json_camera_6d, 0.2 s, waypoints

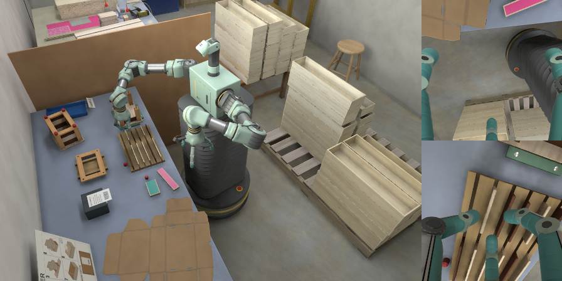R -529 -79 1969, -1 69 72, 98 -15 15, 38, tips 0 -27 146, 23 14 147, -23 13 146. L -71 57 1517, 0 70 72, -76 -47 45, 142, tips 0 82 147, 71 -41 147, -71 -41 147. Base. Camera 1444, 0 -70 -72
{"right": {"position": [-0.529, -0.079, 1.969], "rotation": [-0.209, -0.707, 0.675, 0.978, -0.145, 0.151], "gripper": 0.038, "thumb": [0.000, -0.027, 0.146], "index": [0.023, 0.014, 0.147], "middle": [-0.023, 0.013, 0.146]}, "left": {"position": [-0.071, 0.057, 1.517], "rotation": [-0.652, 0.545, -0.527, -0.758, -0.468, 0.454], "gripper": 0.142, "thumb": [0.000, 0.082, 0.147], "index": [0.071, -0.041, 0.147], "middle": [-0.071, -0.041, 0.147]}, "base": [0.000, 0.000, 0.000]}

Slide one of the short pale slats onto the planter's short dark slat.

{"right": {"position": [-0.529, -0.059, 1.974], "rotation": [-0.376, -0.664, 0.647, 0.927, -0.269, 0.262], "gripper": 0.038, "thumb": [0.000, -0.027, 0.147], "index": [0.023, 0.014, 0.146], "middle": [-0.024, 0.013, 0.146]}, "left": {"position": [-0.072, 0.056, 1.517], "rotation": [-0.652, 0.544, -0.527, -0.758, -0.469, 0.454], "gripper": 0.142, "thumb": [0.000, 0.082, 0.147], "index": [0.071, -0.041, 0.147], "middle": [-0.071, -0.041, 0.147]}, "base": [0.000, 0.000, 0.000]}
